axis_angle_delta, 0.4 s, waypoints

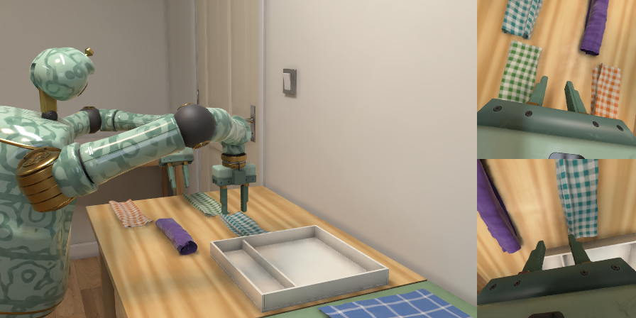R 597 -83 98, -1 0 -100, 100 0 -1, 46. L 542 244 90, -1 -49 -87, -100 0 1, 35. Base. Camera 95 -1301 521, 38 90 -21, 92 -39 -1

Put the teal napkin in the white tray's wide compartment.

right position: 0.0 0.0 0.0
left position: 0.0 0.0 0.0; rotation: 0.96 -0.28 -0.11 0.1
base: 2.4 -0.2 -0.1
